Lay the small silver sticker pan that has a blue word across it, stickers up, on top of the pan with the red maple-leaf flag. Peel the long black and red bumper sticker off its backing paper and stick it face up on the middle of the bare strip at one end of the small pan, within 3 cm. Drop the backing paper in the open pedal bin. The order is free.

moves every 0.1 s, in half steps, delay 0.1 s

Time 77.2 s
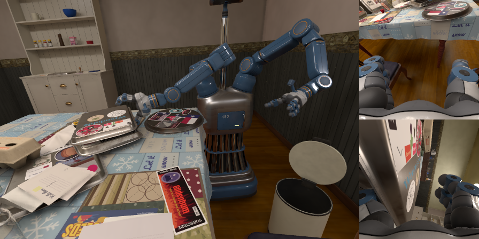C522 R435555423405521476480402493077t500443611i515543617m485542617e548508466 L608566434411538476479512597115t500572616i515429617m485429617e661486497

Rt500505503
R498502501501502497500t500507503
R498502501502502492500t500507503
R499502503504500484500t500507502
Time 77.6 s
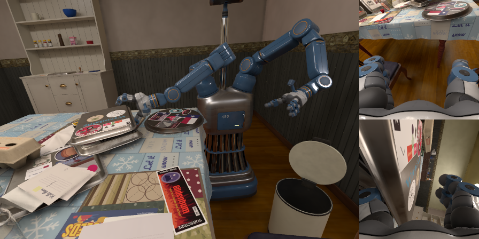C522 R435555423405522476479402493074t500447614i515543617m485543617e548508466 L608566434411538476479512597115t500572616i515429617m485429617e661486497

R499504503506500475500t500506501
R501506502506500471500t500504501
R500504500506500471500t500503500
R502502499506500471500
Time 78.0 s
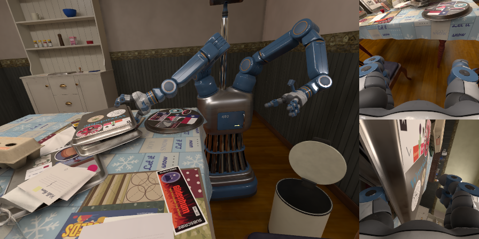C522 R435556423410538478463408490066t500455616i515543617m485543617e540495469 L608566434411538476479512597115t500572616i515429617m485429617e661486497

R501502502506500471500t500501500
R501504502506500471500
R501508502508500470500
R501512502508500470500
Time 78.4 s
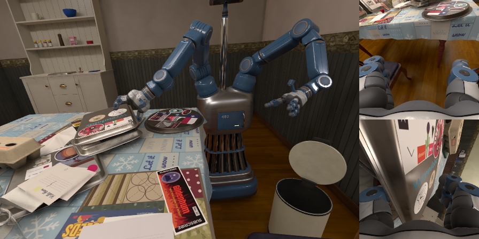C522 R435558423421558480444418486065t500456616i515543617m485543617e521480479 L608566434411538476479512597115t500572616i515429617m485429617e661486497

R500514500509500472500t500499500
R500516500509500472500
R499516503506500471500
R502516503506500471500t500499499
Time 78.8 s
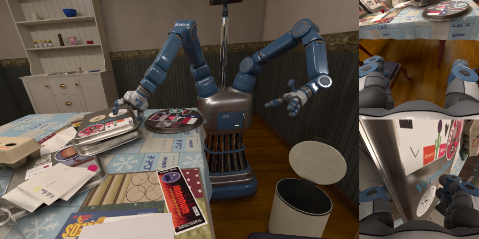C522 R435561423436575484427434482065t500455616i515544617m485543617e505477486 L608566434411538476479512597115t500572616i515429617m485429617e661486497

R508516502509498472500
R513512502506498475500
R512508504505500481500
R510504505503500489500t500501500
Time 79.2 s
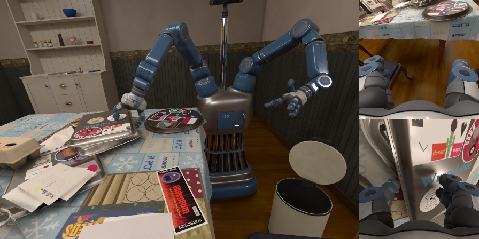C522 R437564423453587488415451479067t500454616i515544617m485543617e495479489 L608566434411538476479512597115t500572616i515429617m485429617e661486497

hold
hold
hold
R511498503
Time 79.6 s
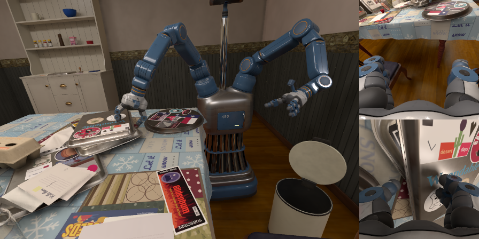C522 R438565424457590489413456479066t500455616i515544617m485543617e494479490 L608566434411538476479512597115t500572616i515429617m485429617e661486497

R520492507
R526480508
R525470506
R517462506
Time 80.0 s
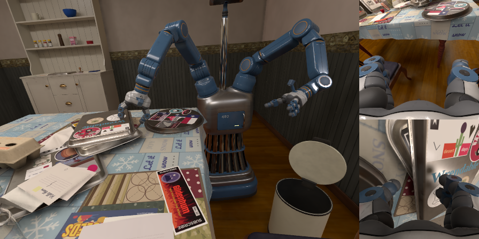C522 R443562425457590489413455479066t500455616i515544617m485543617e495477491 L608566434411538476479512597115t500572616i515429617m485429617e661486497

R512454504
R512452504
R511452503
R510454501
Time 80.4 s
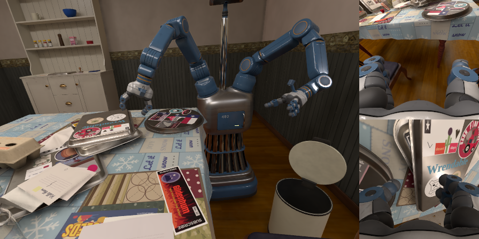C522 R445553425457590489413455479066t500455616i515544617m485543617e497472496 L608566434411538476479512597115t500572616i515429617m485429617e661486497

R511456503
R508464502
R505474501
hold
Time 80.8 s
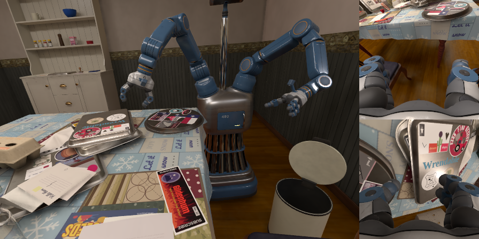C522 R448543426457590489413455479066t500455616i515544617m485543617e498469499 L608566434411538476479512597115t500572616i515429617m485429617e661486497

R501496502
hold
hold
R517504501494502494500t500497500i500503500m500503500
R537508503488502491500t500492500i500508500m500508500
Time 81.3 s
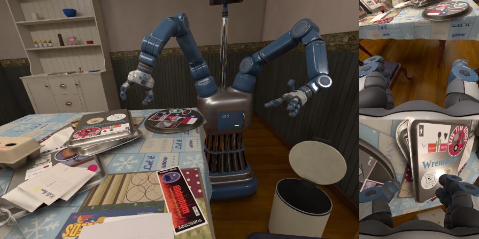C522 R448542426457590489413456479066t500455616i515544617m485543617e498468500 L608566434411538476479512597115t500572616i515429617m485429617e661486497

R556512504482504490500t500486500i500514500m500514500
R569516506477506488500t500484500i500515500m500515500
R575516504475506485500t500482500i500517500m500519500
R576516506475504485500t500485500i500513501m500513501
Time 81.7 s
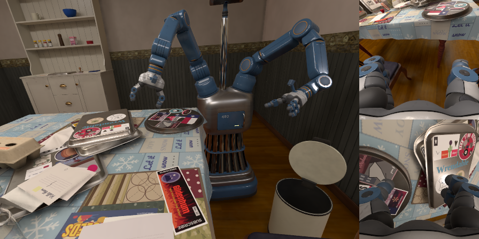C522 R461546427464590476409461489093t500441616i515557618m485557618e499464506 L608566434411538476479512597115t500572616i515429617m485429617e661486497

R576516506476504487500i500509500e515480528
R573518505476506484500i500506499m500505499e516482523
R573518505475506485500
R573516505476504487500
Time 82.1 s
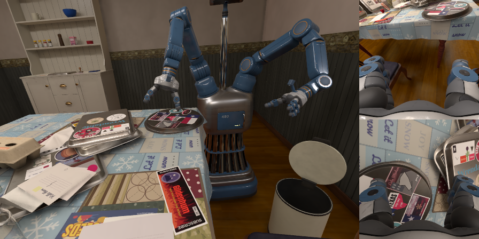C522 R476549427472588462405469498115t500429616i515568618m485568618e502459512 L608565434411538476479512597115t500572616i515429617m485429617e661486497

R572516503476504487500
R568518504477506486500
R553520503484504489500e543492490
R534520503489502493500e542496484
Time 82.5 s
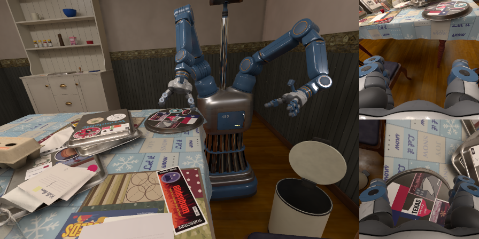C522 R494554428480582446402480507115t500428616i515570617m485570617e507457515 L608566434411538476479512597115t500572616i515429617m485429617e661486496

R525520503492502495500e521500488
R524524504495502496500
R523538503496502498500
R526554501
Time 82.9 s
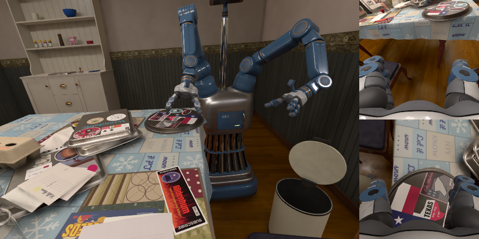C522 R500559429482580442402484509115t500429616i515570617m485570617e512457512 L608565434411538476479512597115t500572616i515429617m485429617e661486497

R523552500497500499500
R517538501
R508520502
hold
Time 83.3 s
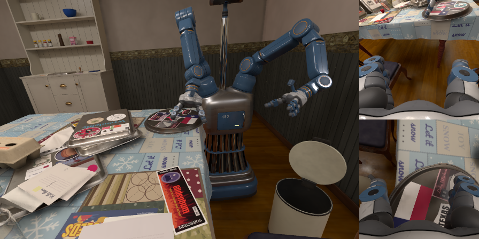C522 R504569429482579441402484509115t500429616i515570617m485570617e508462504 L608566434411538476479512597115t500572616i515429617m485429617e661486497

hold
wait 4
R497498499
hold
R498500501
